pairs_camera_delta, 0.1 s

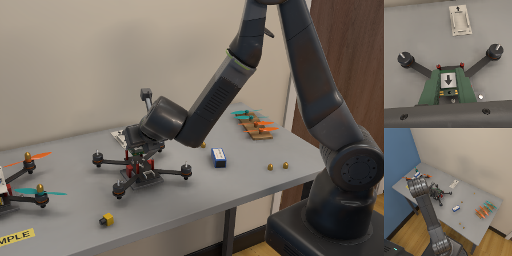R -146 43 1080, -38 30 87, 87 -19 45, 22. Camera 624, 3 -89 -45

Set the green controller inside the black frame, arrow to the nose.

position x=+4 y=+16 z=+5 rotation rx=-0.3 ry=+0.1 rz=-0.3 grip=-6
